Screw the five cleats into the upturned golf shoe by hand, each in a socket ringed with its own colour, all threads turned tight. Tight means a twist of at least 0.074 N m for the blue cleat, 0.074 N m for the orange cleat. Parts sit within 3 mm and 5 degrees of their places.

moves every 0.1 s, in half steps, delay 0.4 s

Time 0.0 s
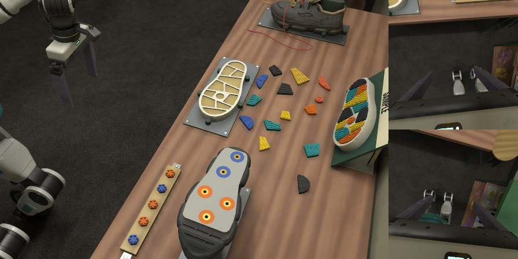C547 R379662383500600500470500405128e328607329 L422677449500600500470500405128e409622522

hold
B504500502
B513500509
B525500517
B537501525
L503502501 B548502531
B555502537
B560502540
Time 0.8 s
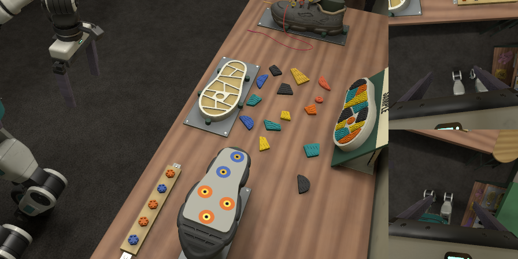C547 R383662383500600500472500404128e332607328 L425677450500600500472500404128e411622522

R501500502 B562502542
B562502542
B559502540
B554502536
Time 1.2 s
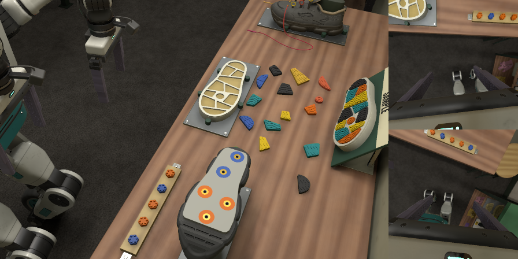C547 R411662385500600500482500402128e362607325 L446677456500600500482500402128e422622526

B546502531
B536501525
B524501517
R496500498 B512500508
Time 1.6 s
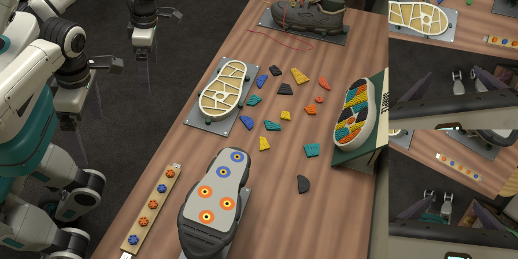C547 R444662392500600500494500400128e404607326 L470677466500600500494500400128e438622533

hold
hold
hold
hold
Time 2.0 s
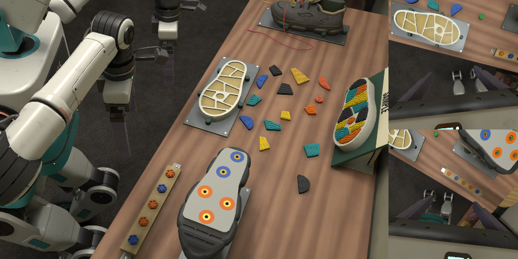C547 R462662397499600500501500400128e430607330 L482677473500600500501500400128e447622539

hold
hold
R513498506500490500460
R530498514500480500460
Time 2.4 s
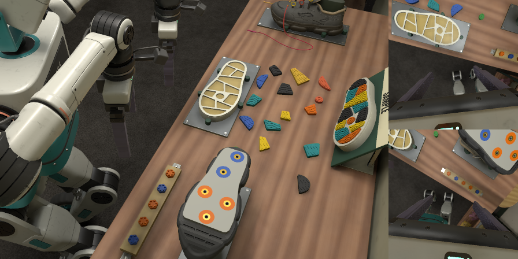C547 R461662397500600500501500400128e430608330 L482677473500600500501500400128e448622539

R552496527500468500460
R566492535500458500500
R572492538499456498460e544500553
R571494536501456497460e540502553
R556494529502464499460e532504541
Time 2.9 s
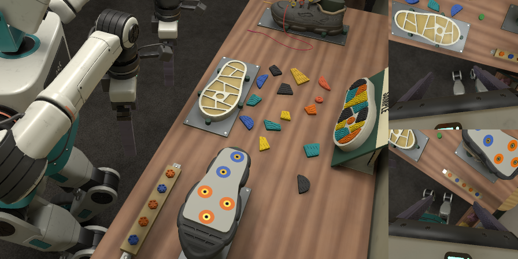C547 R465662398500600500508500400128e433608332 L482677473500600500501500400128e448622539

R538496519502476499460
R518498510501488497469
hold
R502500499
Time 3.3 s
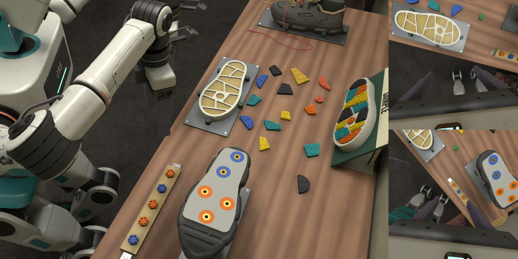C547 R480660406500600500540500409088e443608343 L482677473500600500501500400128e448622539

R501500497500500500500
hold
R500500500
hold
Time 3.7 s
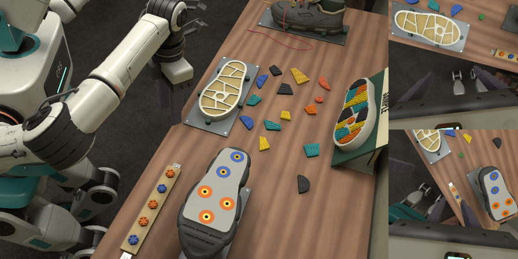C547 R485660409500600500551500414040e446609347 L482677473500600500501500400128e448622539

hold
R504518491499508498500
R508542483499516498500
R511572479500524500500
R509598480500532500500e505530474
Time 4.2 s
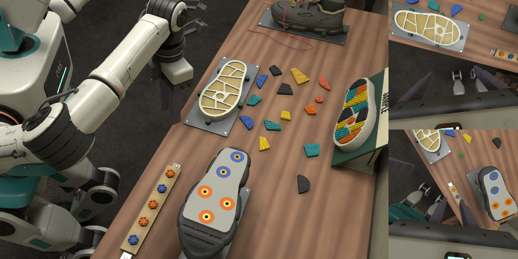C547 R485660409500600500551500414040e446609346 L482677473500600500501500400128e448622539

R507616484500534500500e507534477
R505620490500534500500e512538481
R503618493500528500500e516538488
R501610497500518500500e517536494
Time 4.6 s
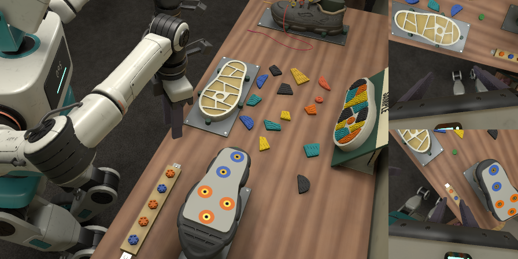C547 R487672405500600500538499407040e447613343 L482677473500600500501500400128e448622539

R500584500502510499500
R500554500
R500526500
hold
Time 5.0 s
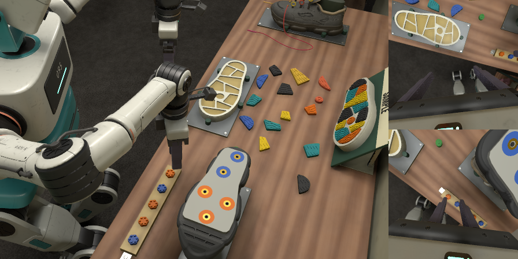C547 R488698403500600499516499401040e449621339 L482677473500600500501500400128e448622539

hold
hold
hold
R496512500
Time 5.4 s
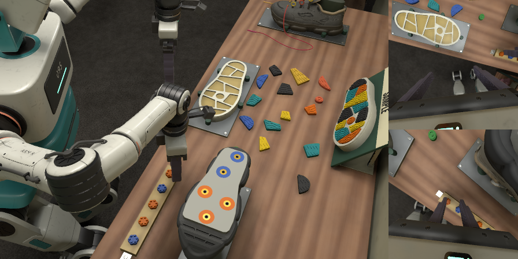C547 R488708403501600500513500401040e452626338 L482677473500600500501500400128e448622539

R488526500499500503500
R488532500
R489532502
R489534502
R490540499
R490548499
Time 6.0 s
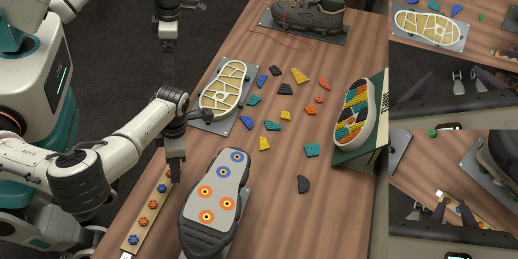C547 R486711403500600500513500401040e452627338 L482677473500600500501500400128e448622539

R490554499498500504477
hold
R489554497
R504504500500500500510
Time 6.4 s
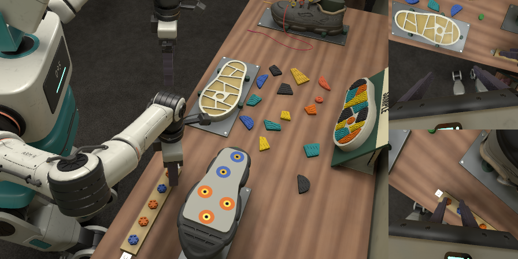C547 R486714403501600501513500401039e453629337 L482677473500600500501500400128e448622539

L504502500
R505506497496500498519
R499504498
hold
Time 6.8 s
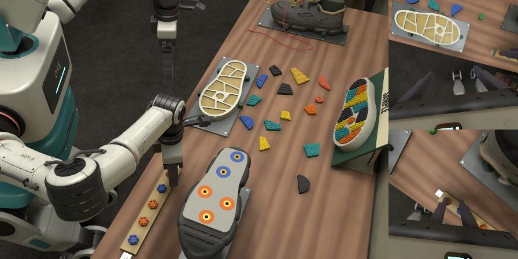C547 R486714403501600503513503401039e452630336 L482677473500600500501500400128e448622539

R498500501498500501468
R497490502494500501500
R494480506492500502523
R490480518494500501500
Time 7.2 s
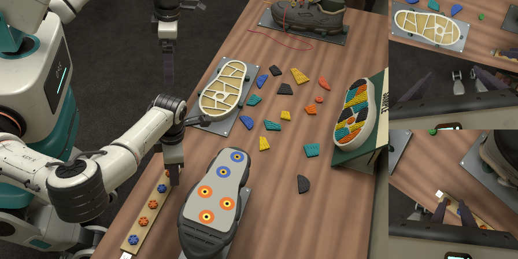C547 R486714403501600504513504401037e452630336 L482677473500600500501500400128e448622539

R488488522
R491496515
hold
hold
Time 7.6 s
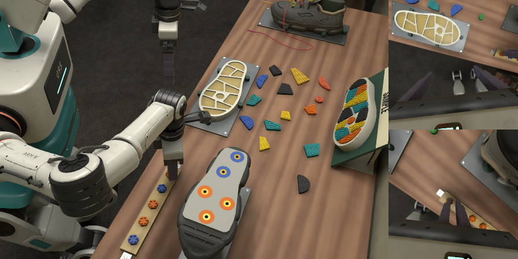C547 R485712404500600500513500401015e453628338 L482677473500600500501500400128e448622539

hold
hold
R502516499503500501500
R502530499
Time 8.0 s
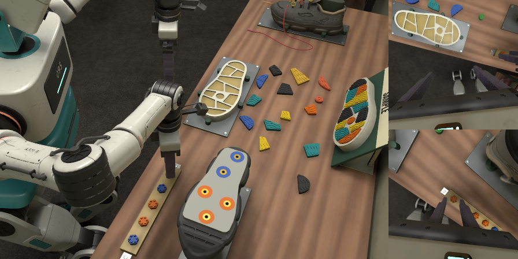C547 R483711407500600499513499401041e454627341 L482677473500600500501500400128e448622539

R501530497
R500522500
R500512500
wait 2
R500500500502500499475
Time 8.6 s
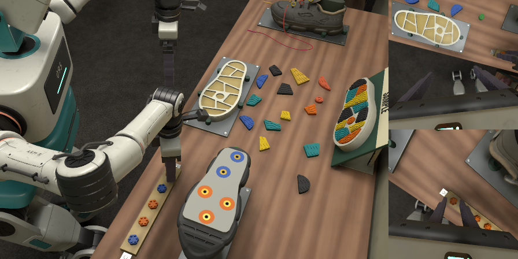C547 R484715407499600500513500401041e454629340 L482677473500600500501500400128e448622539

Re498492501
hold
hold
hold
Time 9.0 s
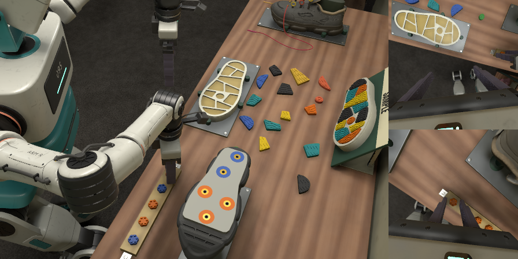C547 R484717407500600500513500401041e455630340 L482677473500600500501500400128e448622539

hold
hold
hold
R500482500
R500456500497500499500
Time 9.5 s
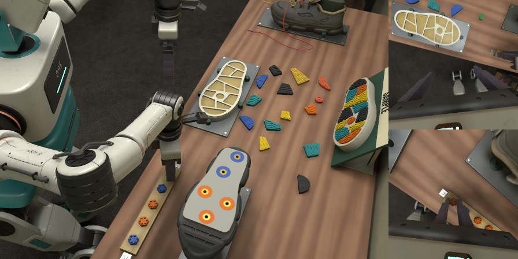C547 R484717407500600501513501401024e454629340 L482677473500600500501500400128e448622539

R500426500
R500402500500498500500
R502386496500496500500e476456499
R504380491498494501500e475454501
R511382479498494501500e476462499
R521392461500494500500e477472493
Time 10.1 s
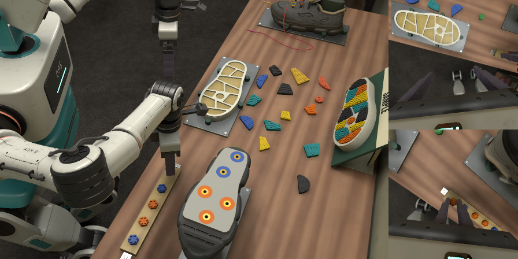C547 R484707407500600500513500401024e453625340 L482677473500600500501500400128e448622539

R534412437501494502500e478486483
R545436416500494500500e482498478
R553464402498494501500e486510473
R557488394497494499500e490516473
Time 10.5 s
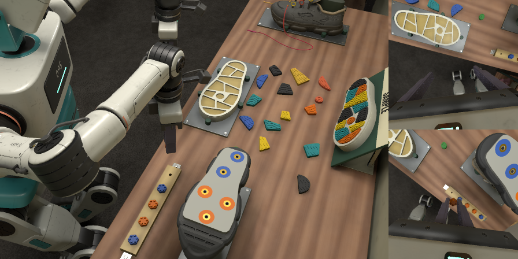C547 R484685406500600500517500401024e447616340 L482677473500600500501500400128e448622539

R557504397497494499500e494520475
R551510408499494498500e497520480
R536520436499494498500
R520528464
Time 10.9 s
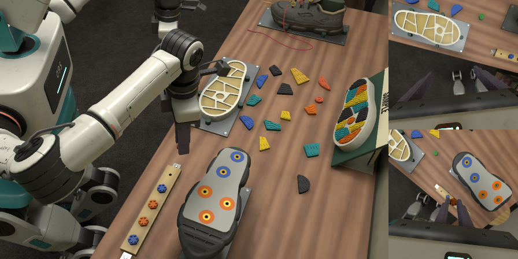C547 R494666388500600501522501402024e443615335 L482677473500600500501500400128e448622539

R509520485
hold
hold
hold
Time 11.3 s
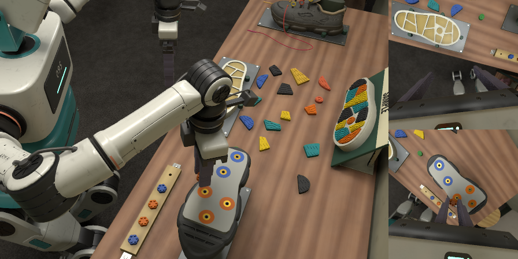C547 R504668368499600501526501404024e442620330 L482677473500600500501500400128e448622539

hold
R501504502
R501508502
R500510500
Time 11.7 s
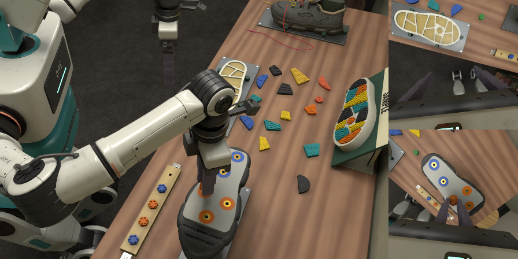C547 R505671366500600500527500404024e442621329 L482677473500600500501500400128e448622539

R500510500
R500510500
R500510500
R500510500
R500510500
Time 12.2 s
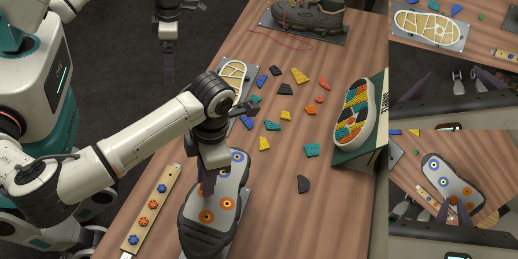C547 R505672366500600500527500404024e442622329 L482677473500600500501500400128e448622539

R500510500
R500512500
R500500500
hold
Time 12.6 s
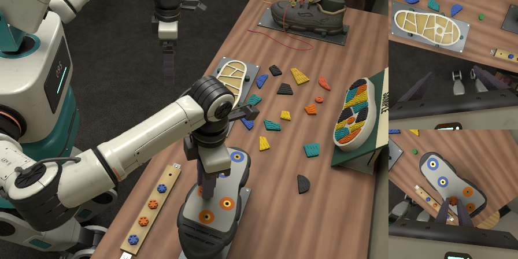C547 R505674366500600500527500404024e442623328 L482677473500600500501500400128e448622539

hold
hold
hold
hold
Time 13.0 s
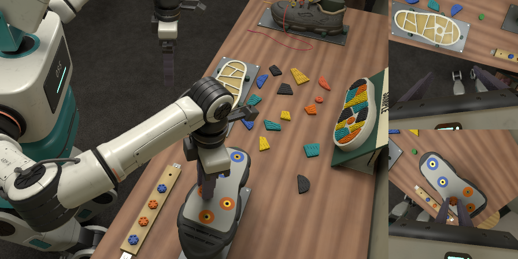C547 R505675366500600500527500404024e442623328 L482677473500600500501500400128e448622539

R500502500500518500500
R500504500500542500500
R500504500500574500500
R500504500500598500500e498488504
R500504500501608502500
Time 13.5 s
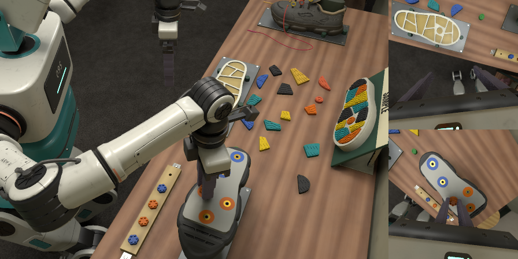C547 R505675366500600500525500403024e442623328 L482677473500600500501500400128e448622539

R500504500501612502500
R500504500500612500500e494484506
R500504500500612500500
R500504500500612500500
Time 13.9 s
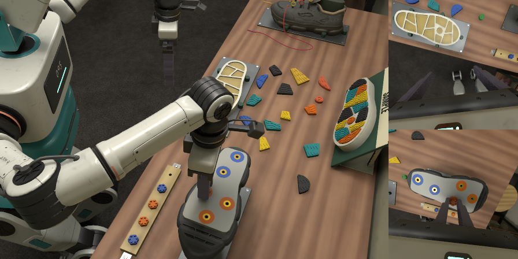C547 R505675366500600500465500406024e442621329 L482677473500600500501500400128e448622539

R500504500500612500500
R500504500500612500500e493484504
R500504500500612500500
R500504500500612500500
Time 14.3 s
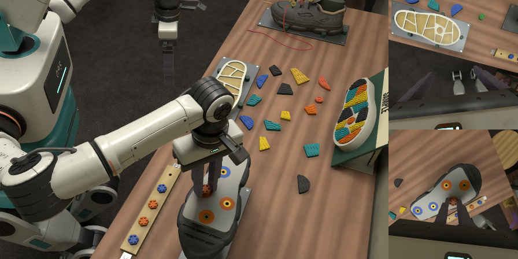C547 R505675366500600500407500464024e441618330 L482677473500600500501500400128e448622539

R500504500500610500500e493484507
R500504500500610500500
R500504500500612500500e497496502
R500504500500612500500
